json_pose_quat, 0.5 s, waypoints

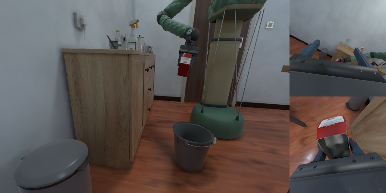R 613 -479 724, 42 -19 -89, -15 -98 14, 65. L 777 93 1356, 23 -97 -7, -95 -24 18, 110. Camera 1500 -587 767, -94 -15 -29, -17 99 3
{"right": {"position": [0.613, -0.479, 0.724], "rotation": [0.085, 0.969, -0.058, 0.224], "gripper": 0.065}, "left": {"position": [0.777, 0.093, 1.356], "rotation": [0.467, 0.613, -0.400, 0.496], "gripper": 0.110}}

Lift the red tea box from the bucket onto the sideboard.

{"right": {"position": [0.591, -0.589, 0.874], "rotation": [0.144, 0.968, 0.025, 0.205], "gripper": 0.063}, "left": {"position": [0.777, 0.092, 1.356]}}
